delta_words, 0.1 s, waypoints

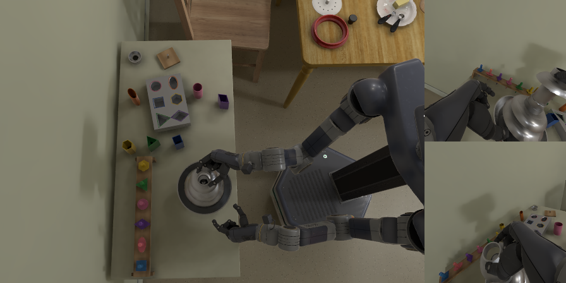R -16 1180 189, -60 59 -54, -67 0 75, 27, tips 13 16 124, 14 71 125, 6 45 63, -10 43 55, -22 42 51. L 56 1303 73, -47 58 66, 81 0 58, 51, tips 15 -2 125, 15 -92 125, 6 -43 74, -10 -40 66, -21 -39 60. Base. Camera 1499, 1 97 25, 100 -1 0

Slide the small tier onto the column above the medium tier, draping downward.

R left 1 near 1 close 15t504532491i505469489m500500500r500500500l501499501 L up 1 away 1 ccw 1 open 1t500499500i499500500m500500500r500500500l500500499
